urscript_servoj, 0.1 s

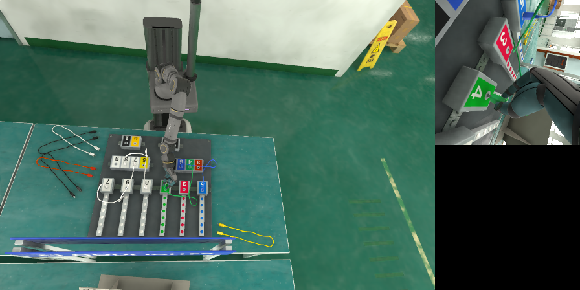R joints -21 53 -28 94 -31 -21 -16, 651 -34 68, 49 -55 -67, 68 72 -10, 3, tips 15 28 105, 13 49 106, 5 38 52. Torso joints 583. Base. Camera 1074 -12 1366, -44 20 -88, 14 98 15
servoj([-0.3620, 0.9234, -0.4969, 1.6427, -0.5447, -0.3658, -0.2863])
rq_move(244)
set_thumb([0.015, 0.028, 0.105])
set_index([0.013, 0.049, 0.106])
set_middle([0.005, 0.038, 0.052])
set_torso([0.583])
set_base([0.000, 0.000, 0.0000])

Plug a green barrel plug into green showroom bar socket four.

servoj([-0.3555, 0.9343, -0.4920, 1.6369, -0.5458, -0.3698, -0.2837])
rq_move(255)
set_thumb([0.016, 0.036, 0.103])
set_index([0.015, 0.041, 0.103])
